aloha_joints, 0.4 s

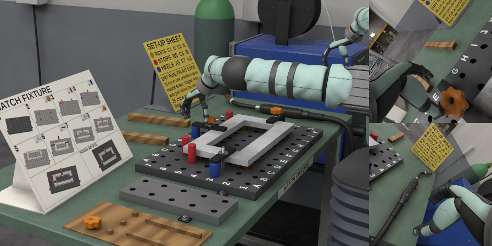R joints 31 130 -36 121 110 -38 42, 409 -438 188, 0 0 -100, 100 -8 0, 64, tips 13 1 104, 18 78 105, 3 77 105. L joints 94 35 -86 67 83 -66 78, 660 71 72, 0 0 -100, -100 6 0, 67, tips 9 5 103, 20 -74 105, 6 -74 105. Torso joints 251. Base. Camera -350 1454 623, 58 -75 -32, -80 -61 0
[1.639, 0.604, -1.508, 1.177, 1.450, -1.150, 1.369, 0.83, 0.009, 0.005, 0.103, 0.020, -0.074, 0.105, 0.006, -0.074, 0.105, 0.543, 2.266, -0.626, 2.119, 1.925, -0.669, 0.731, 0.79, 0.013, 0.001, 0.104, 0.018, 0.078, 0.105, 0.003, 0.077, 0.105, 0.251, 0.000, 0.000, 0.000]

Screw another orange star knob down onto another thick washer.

[1.731, 0.388, -1.591, 0.984, 1.561, -1.495, 1.961, 0.68, 0.011, -0.008, 0.104, 0.020, -0.075, 0.105, 0.006, -0.075, 0.105, 0.559, 2.283, -0.646, 2.127, 1.937, -0.654, 0.714, 0.79, 0.013, 0.000, 0.104, 0.018, 0.078, 0.105, 0.003, 0.077, 0.105, 0.250, 0.000, 0.000, 0.000]
